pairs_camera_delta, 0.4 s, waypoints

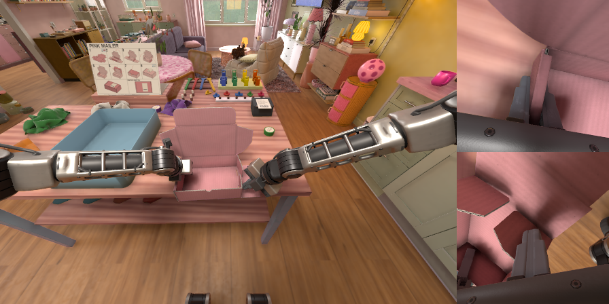R 64 121 549, -46 43 78, 65 76 -4, 0. L -185 79 615, -4 26 97, 100 -4 5, 9. Base. Head 0 45. Camera 1318, 0 -71 -71

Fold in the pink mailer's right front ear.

R: position x=-54 y=+7 z=-9 rotation rx=-6.4 ry=+6.3 rz=+1.5 grip=+1 | L: position x=+2 y=+7 z=+3 rotation rx=+1.4 ry=+0.9 rz=+0.7 grip=-9 | base forward=+0 left=+0 turn_left=+0.0 | head pan=+0.1 tilt=+0.0
